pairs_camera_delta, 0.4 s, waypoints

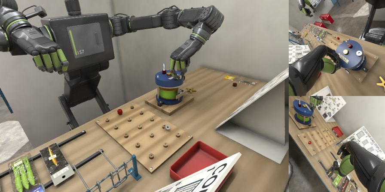R -267 -64 502, 7 87 49, 91 14 -38, 13, tips 18 27 106, 18 67 108, 6 43 74, -10 40 66, -22 39 60. L 142 -84 663, 7 87 50, 95 -21 23, 8, tips 16 -37 124, 24 -60 125, 5 -60 125, -10 -42 56, -22 -41 51. Base. Camera 408, -7 -87 -49

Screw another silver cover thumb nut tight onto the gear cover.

R: position x=+0 y=+1 z=-1 rotation rx=+0.1 ry=+0.0 rz=+0.0 grip=+1 thumb thumb_x=+0 thumb_y=-1 thumb_z=+0 index index_x=+0 index_y=+1 index_z=+0 middle middle_x=+0 middle_y=+0 middle_z=+0 ring ring_x=+0 ring_y=+0 ring_z=+0 little little_x=+0 little_y=+0 little_z=-1 | L: position x=-2 y=+1 z=-1 rotation rx=+1.9 ry=+22.3 rz=+13.5 grip=-8 thumb thumb_x=-4 thumb_y=-13 thumb_z=-5 index index_x=-1 index_y=+9 index_z=-3 middle middle_x=+1 middle_y=+8 middle_z=-3 ring ring_x=+0 ring_y=-1 ring_z=-1 little little_x=+1 little_y=+1 little_z=+1 | base forward=+0 left=+0 turn_left=+0.0
